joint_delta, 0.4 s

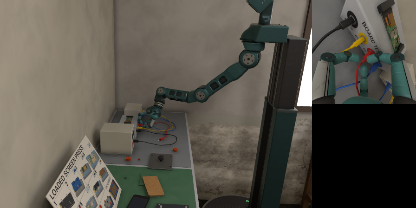R joints 21 39 51 37 -90 26, 669 -118 44, 63 1 -77, 41 -86 31, 21, tips 0 -20 136, 14 8 135, -17 10 136. Torso joints 668. Base. Camera 489 1625 791, 5 -94 -33, -100 -6 3

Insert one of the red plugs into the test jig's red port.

R502487530500485509505t500500501i503502502m498500501
